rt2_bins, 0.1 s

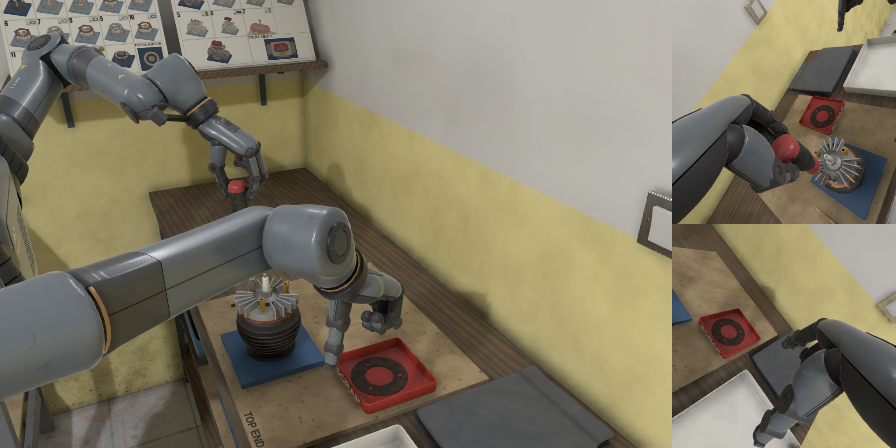R 517 -339 283, 0 1 -100, 94 35 0, 71, tips 17 -13 122, 29 105 124, 6 43 74, -13 40 66. L 481 56 361, 0 1 -100, -82 58 1, 20, tips 16 -27 124, 25 -68 125, 6 -61 123, -14 -43 57. Base. Camera 222 -862 738, 40 81 -43, 89 -45 -2

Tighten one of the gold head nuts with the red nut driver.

0 128 128 128 128 128 128 67 128 128 128 128 128 128 128 128 128 128 128 128 128 128 128 128 128 92 239 128 128 128 128 128 128 128 128 128 128 128 128 128 128 128
